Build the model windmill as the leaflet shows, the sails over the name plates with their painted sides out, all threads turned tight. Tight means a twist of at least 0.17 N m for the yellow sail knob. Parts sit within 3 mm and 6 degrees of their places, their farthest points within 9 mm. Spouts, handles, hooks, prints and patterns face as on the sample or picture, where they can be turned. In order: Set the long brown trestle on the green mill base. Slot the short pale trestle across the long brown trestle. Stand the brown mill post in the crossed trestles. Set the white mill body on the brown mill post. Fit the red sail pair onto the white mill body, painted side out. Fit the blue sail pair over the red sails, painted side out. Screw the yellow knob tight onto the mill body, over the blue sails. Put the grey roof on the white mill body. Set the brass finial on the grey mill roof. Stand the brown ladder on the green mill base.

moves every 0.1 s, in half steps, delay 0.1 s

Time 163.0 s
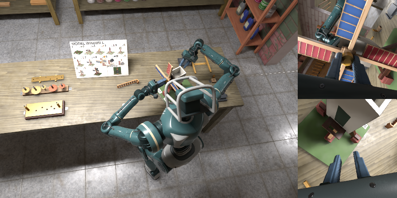C562 R591818491464590475407465510028e669788460 L555806451583498556502600501024e462829366

L500500500586498560500e504506499
L500502500586498560500
L500502500586498560500
L498502500586500558500
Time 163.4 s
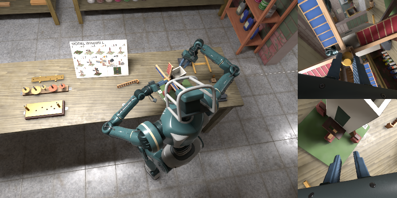C562 R591818491464590475407465510028e669787460 L555806451582499557458566563024e464832366

L498500500584500560500e498498500
L498500500584498560500
L500500500586498560500
L500500500586498558500
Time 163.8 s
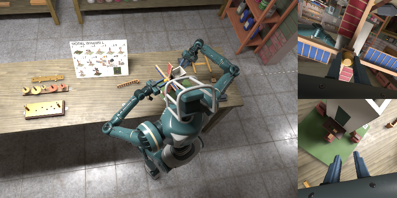C562 R591818491464590475407465510028e669787460 L555806451582499557443496582024e464832366

L500500500586500558500e498498500
L500500500586500558500
L498500500586498558500
L498500500586498558500
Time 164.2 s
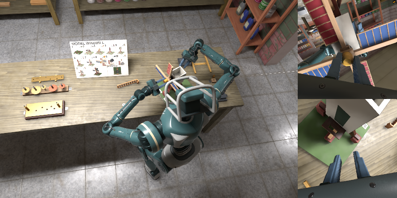C562 R591818491464590475407465510028e669787460 L555806451582498557459428556024e464832365

L500500500586498560500e498496502
L500500500584498560500
L500500500579500555500
L500500502551500536500
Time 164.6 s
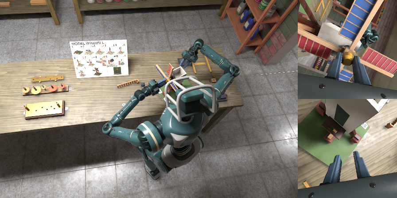C562 R591818491464590475407465510028e669788460 L555806450582498558492401508025e464832365

hold
L500500500
hold
L500500500502500500500
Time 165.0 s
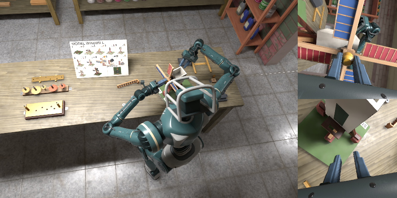C562 R591818491464590475407465510028e669788460 L555806451582498558502400494024e464832366

hold
L500500500511500508504
L500500500526500518500
L500500500527500518500
